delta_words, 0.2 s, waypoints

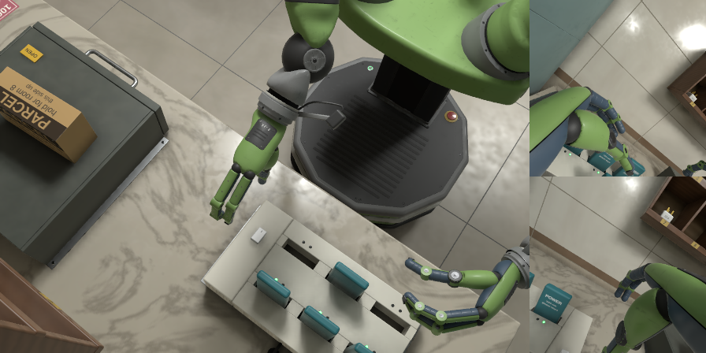R -29 803 291, -22 93 -30, -55 -37 -75, 95, tips 15 -14 145, 23 95 144, 6 96 143. L 234 787 145, -96 20 21, 23 11 97, 40, tips 15 -13 147, 23 -68 144, 6 -68 144. Camera 1024, 0 93 38, 100 -1 0

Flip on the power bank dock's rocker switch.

done
